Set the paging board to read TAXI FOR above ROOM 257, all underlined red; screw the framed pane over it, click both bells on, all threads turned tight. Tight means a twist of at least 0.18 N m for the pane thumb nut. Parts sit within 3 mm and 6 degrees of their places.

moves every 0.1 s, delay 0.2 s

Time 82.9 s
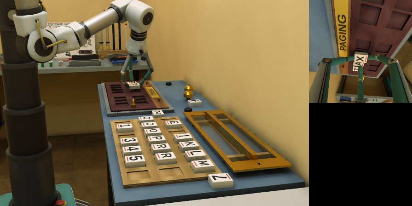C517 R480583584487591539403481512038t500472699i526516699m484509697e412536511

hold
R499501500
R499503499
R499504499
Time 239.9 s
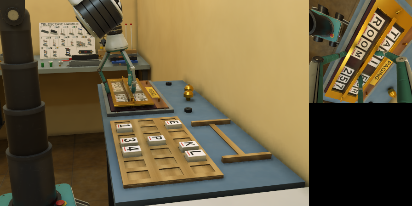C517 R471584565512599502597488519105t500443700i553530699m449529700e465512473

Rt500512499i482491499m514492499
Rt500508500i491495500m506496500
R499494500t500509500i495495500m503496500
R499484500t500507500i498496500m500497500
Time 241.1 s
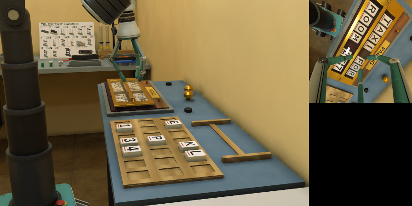C517 R484573555509600501597490523051t500465698i526515698m473516698e471502464

R554498459500495503500t500505500i496498500m504498500
R554498459499495503500t500502500
R541498469t500505499i493496499m507495499
R523498483t500502500i499499500m501499500
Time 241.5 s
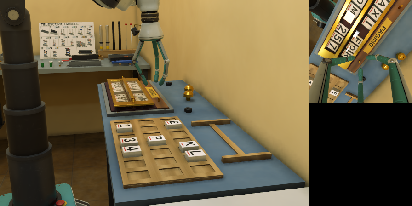C517 R503573542506600501596494529045t500472699i525514700m475515699e473493454

Rt500503500i497498500m503498500
R500499500500500500500t500499501i502501501m499501501
hold
Rt500499500i501501500
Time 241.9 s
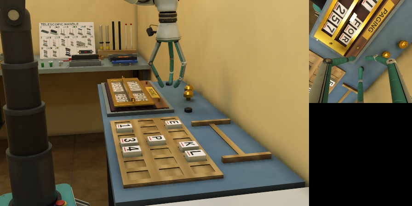C517 R514572534503600501595497531037t500475699i521512699m478512699e474488450

R498499501
R500499499500495500500
R503499497500485500500
R507499495500473500500
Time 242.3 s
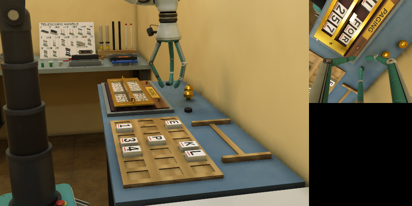C517 R514572534503600501595497531038t500474700i522513699m478513700e474488450

R509498493499463500500
R511498491499456500500
R512498491499453501500
R512499491499452501500
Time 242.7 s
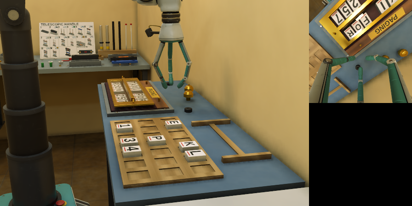C517 R516572532503600501580497559038t500474700i522513699m478513700e475486450

R512499491499452501500
R512499491500452500500
R510500492499452500500
R510501492499451500500e506488499
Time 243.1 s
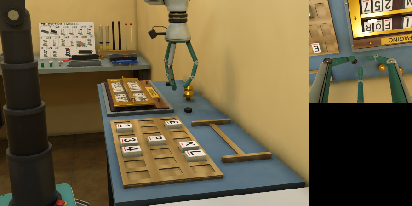C517 R520573529501600501537498593038t500474700i522513699m478513700e477482449

R508502494499451500500e506489500
R509502494499451500500e506490501
R507504494499452500500e504492500
R508509494499457500500
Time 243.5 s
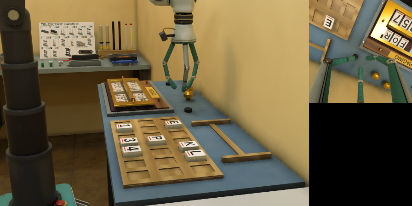C517 R524573526500600501481499598038t500474700i522513699m478513700e479478449

R510518493500467500500
R509525493500479500500
R506528495
R502523497
